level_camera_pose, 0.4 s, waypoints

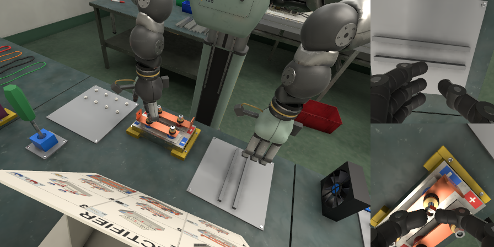R -62 426 435, 1 100 1, -41 0 91, 7, tips 0 -15 129, 23 87 140, 0 10 130, -23 92 138. L 240 398 303, -1 100 1, 40 0 92, 13, tips 0 16 145, 23 -15 146, 0 -15 147, -23 -15 147. Base. Camera 517, 9 72 69, 99 -12 0
R484607359501600501459500591007t500500500i500500500m500500500r500500500 L560599326499600501540500592013t500500500i500500500m500500500r500500500 B500500500

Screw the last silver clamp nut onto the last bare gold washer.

R485607359503600495459506591000t500503499m500497499r500501499 L560599326499600501540500592014t500501500
